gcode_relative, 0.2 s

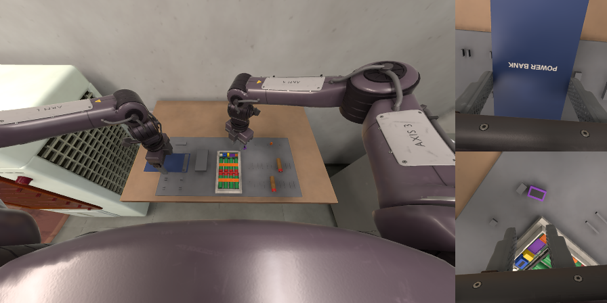R 510 -45 61, 0 0 -100, -70 -71 0, 34. L 422 251 68, 0 0 -100, 100 -2 0, 87. Base. Head 0 58. Camera 125 2 624, 53 0 -85, 0 -100 0

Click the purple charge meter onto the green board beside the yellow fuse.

T1 G91 G1 X9.9 Y-18.5 Z0.1 A0.1 B0.0 C-13.4 S34.0
T2 G91 G1 X0.0 Y0.0 Z0.0 A0.0 B0.0 C0.0 S83.5
